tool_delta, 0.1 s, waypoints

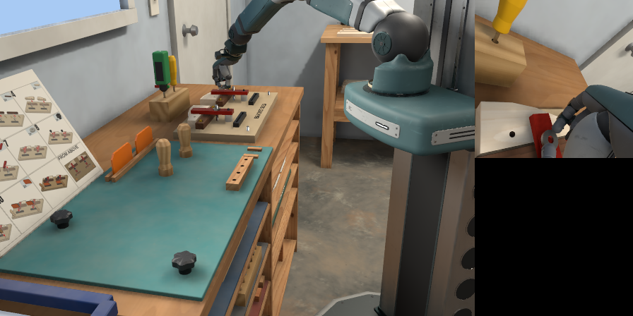R -68 417 1627, 0 100 0, -52 0 85, 9, tips 17 29 107, 18 63 108, 7 43 67. Base. Camera 1284, -1 39 92, 100 3 0

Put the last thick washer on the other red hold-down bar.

R486491487500501502491t500501498i500496498m500501497 B500500500
